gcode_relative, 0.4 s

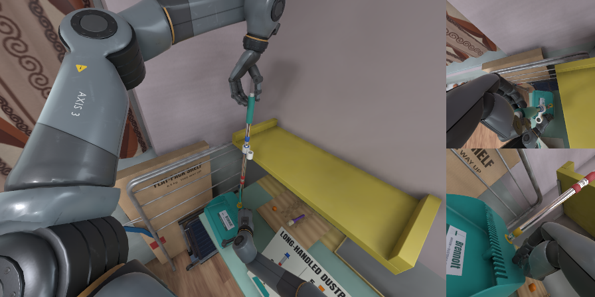R 543 143 920, 53 -1 -85, 77 42 47, 0, tips 13 50 119, 24 49 124, 6 55 126, -13 51 121. L 599 201 1517, 1 -42 -91, 6 -91 42, 19, tips 17 -29 123, 25 -63 124, 6 -66 125, -14 -59 121. Head 29 38. Camera 120 40 1698, 69 38 -61, 48 -88 0

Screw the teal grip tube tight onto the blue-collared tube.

T1 G91 G1 X-0.1 Y-0.1 Z0.0
T1 M100 (thumb) -3.0 -11.2 8.3
T1 M100 (index) 0.9 7.7 4.9
T1 M100 (middle) 0.0 4.0 2.6
T2 G91 G1 X1.1 Y-1.4 Z-0.9 A-0.1 B0.2 C-45.8 S4.2
